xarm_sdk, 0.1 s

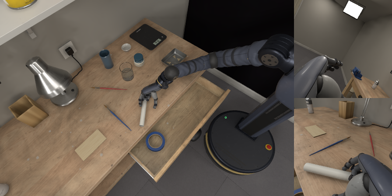R 493 -562 181, 47 28 -84, 53 -85 1, 41, tips 15 8 125, 15 85 127, 6 44 72, -10 40 63, -21 39 57. L 572 91 473, 42 -88 -24, -89 -35 -29, 96, tips 15 12 123, 21 -106 124, 4 -106 125, -13 -107 122, -28 -104 102. Camera 759 -241 1029, -31 -37 -88, -68 73 -7
right.set_servo_cartesian([493.0, -562.1, 181.2, 179.3, -33.2, 32.5])
right.set_gripper_position(363)
right.move_thumb(15.1, 8.3, 125.4)
right.move_index(15.5, 85.0, 126.6)
right.move_middle(6.4, 43.5, 71.9)
right.move_ring(-9.8, 40.0, 63.5)
right.move_little(-21.3, 39.3, 57.3)
left.set_servo_cartesian([572.4, 90.9, 472.7, -129.0, -68.0, -117.5])
left.set_gripper_position(850)
left.move_thumb(15.0, 12.0, 123.1)
left.move_index(21.1, -105.6, 124.2)
left.move_middle(3.9, -106.2, 125.3)
left.move_ring(-12.6, -106.9, 121.5)
left.move_little(-28.2, -104.4, 102.2)

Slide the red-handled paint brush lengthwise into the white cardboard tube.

right.set_servo_cartesian([495.6, -565.6, 191.1, 179.8, -33.2, 31.9])
right.set_gripper_position(474)
right.move_thumb(15.0, 0.0, 124.8)
right.move_index(15.5, 93.6, 126.0)
right.move_middle(6.4, 43.7, 74.3)
right.move_ring(-9.8, 40.1, 66.1)
right.move_little(-21.2, 39.3, 59.9)
left.set_servo_cartesian([572.1, 90.8, 472.8, -129.0, -68.0, -117.6])
